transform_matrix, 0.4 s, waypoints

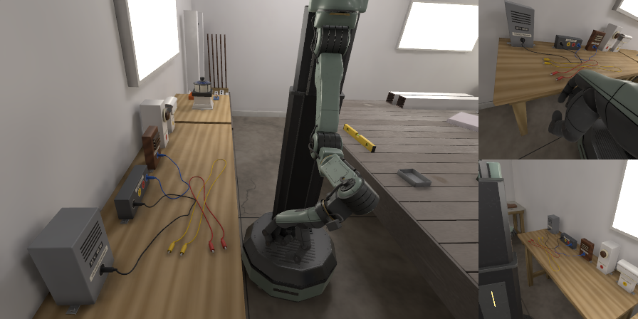R 695 -94 68, 31 -15 -94, -46 -89 0, 11, tips 22 35 129, 24 77 130, 8 52 90, -14 48 80. Base. Camera 1186 -133 627, -86 -16 -49, -20 98 4
matrix: 0.836 -0.456 0.306 0.695 -0.430 -0.890 -0.154 -0.094 0.342 -0.003 -0.940 0.068; gripper: 0.011; thumb: 0.022 0.035 0.129; index: 0.024 0.077 0.130; middle: 0.008 0.052 0.090; ring: -0.014 0.048 0.080
base: 0.000 0.000 0.000

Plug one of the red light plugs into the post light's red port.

matrix: 0.910 -0.251 0.330 0.681 -0.237 -0.968 -0.083 -0.144 0.340 -0.002 -0.940 0.067; gripper: 0.027; thumb: 0.021 0.023 0.131; index: 0.021 0.090 0.132; middle: 0.008 0.053 0.090
